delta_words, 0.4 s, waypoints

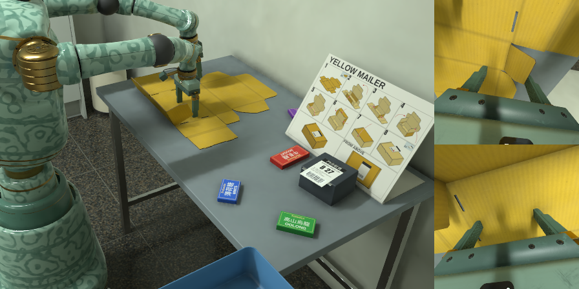R -84 849 1488, 0 100 0, -51 0 86, 110. L -69 803 1694, 13 99 7, -52 1 85, 80. Base. Camera 864, 2 56 83, 100 -3 0

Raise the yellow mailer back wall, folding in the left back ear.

R left 1 down 8 tipaway 0 open 1 L right 1 down 1 away 1 tipaway 0 close 52
